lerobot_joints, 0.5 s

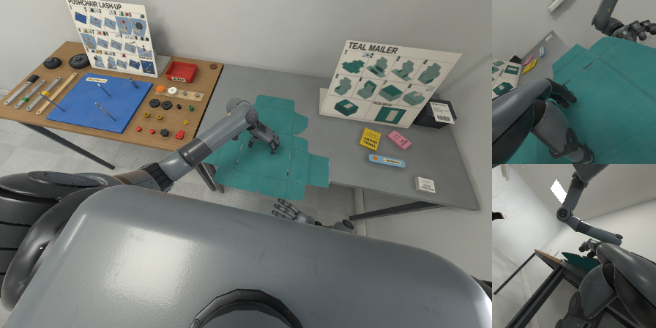R joints -26 17 -4 78 118 -85 -132, 232 -114 711, 30 79 -54, 10 53 84, 96, tips 17 -37 106, 32 130 106, 6 131 107, -20 131 104. L joints 19 20 -35 98 55 -76 -50, 480 20 825, 0 1 -100, 1 100 1, 84, tips 17 4 123, 28 -96 125, 6 -97 124, -17 -98 121. Torso joints 723. Base. Head 12 66. Camera 108 13 1454, 40 9 -91, 21 -98 0
{"right_j1.pos": -25.7, "right_j2.pos": 16.5, "right_j3.pos": -4.1, "right_j4.pos": 78.4, "right_j5.pos": 117.9, "right_j6.pos": -84.9, "right_j7.pos": -132.1, "right_grip.pos": 100, "right_thumb_x.pos": 16.6, "right_thumb_y.pos": -36.9, "right_thumb_z.pos": 106.3, "right_index_x.pos": 31.8, "right_index_y.pos": 129.7, "right_index_z.pos": 106.2, "right_middle_x.pos": 5.6, "right_middle_y.pos": 131.1, "right_middle_z.pos": 107.3, "right_ring_x.pos": -20.5, "right_ring_y.pos": 130.7, "right_ring_z.pos": 104.0, "left_j1.pos": 19.1, "left_j2.pos": 20.3, "left_j3.pos": -34.7, "left_j4.pos": 97.8, "left_j5.pos": 55.5, "left_j6.pos": -76.3, "left_j7.pos": -49.5, "left_grip.pos": 87, "left_thumb_x.pos": 17.0, "left_thumb_y.pos": 3.8, "left_thumb_z.pos": 123.2, "left_index_x.pos": 28.1, "left_index_y.pos": -96.4, "left_index_z.pos": 124.7, "left_middle_x.pos": 5.6, "left_middle_y.pos": -96.8, "left_middle_z.pos": 124.4, "left_ring_x.pos": -17.1, "left_ring_y.pos": -97.7, "left_ring_z.pos": 121.4, "t1.pos": 722.7, "forward.pos": 0.0, "left.pos": 0.0, "turn_left.pos": 0.0, "pan.pos": 12.1, "tilt.pos": 65.6}

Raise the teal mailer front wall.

{"right_j1.pos": -17.8, "right_j2.pos": 11.9, "right_j3.pos": -10.4, "right_j4.pos": 72.6, "right_j5.pos": 115.9, "right_j6.pos": -77.0, "right_j7.pos": -132.7, "right_grip.pos": 100, "right_thumb_x.pos": 16.7, "right_thumb_y.pos": -37.3, "right_thumb_z.pos": 105.7, "right_index_x.pos": 31.7, "right_index_y.pos": 128.9, "right_index_z.pos": 107.0, "right_middle_x.pos": 5.6, "right_middle_y.pos": 131.1, "right_middle_z.pos": 107.2, "right_ring_x.pos": -20.7, "right_ring_y.pos": 130.7, "right_ring_z.pos": 104.0, "left_j1.pos": 19.0, "left_j2.pos": 19.4, "left_j3.pos": -35.7, "left_j4.pos": 93.2, "left_j5.pos": 55.4, "left_j6.pos": -73.3, "left_j7.pos": -52.3, "left_grip.pos": 88, "left_thumb_x.pos": 17.1, "left_thumb_y.pos": 3.5, "left_thumb_z.pos": 122.9, "left_index_x.pos": 28.1, "left_index_y.pos": -96.6, "left_index_z.pos": 125.4, "left_middle_x.pos": 5.6, "left_middle_y.pos": -96.8, "left_middle_z.pos": 124.4, "left_ring_x.pos": -17.6, "left_ring_y.pos": -98.3, "left_ring_z.pos": 121.4, "t1.pos": 722.4, "forward.pos": 0.0, "left.pos": 0.0, "turn_left.pos": 0.0, "pan.pos": 12.1, "tilt.pos": 65.6}
